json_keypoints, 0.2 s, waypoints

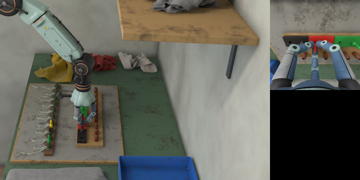R 569 -117 867, 1 0 -100, 51 86 0, 6, tips 0 -11 147, 10 6 147, -9 5 146. Base. Camera 556 -1575 1861, 13 86 -50, 99 -10 8
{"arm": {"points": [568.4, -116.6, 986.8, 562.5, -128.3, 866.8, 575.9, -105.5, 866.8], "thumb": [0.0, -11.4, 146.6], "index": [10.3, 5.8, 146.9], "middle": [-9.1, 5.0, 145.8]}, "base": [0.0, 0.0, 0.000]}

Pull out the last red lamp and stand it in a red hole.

{"arm": {"points": [568.8, -116.6, 978.1, 564.7, -125.5, 858.1, 574.9, -108.3, 858.2], "thumb": [0.0, -1.3, 141.6], "index": [-1.2, -4.2, 139.4], "middle": [0.5, 0.0, 140.3]}}
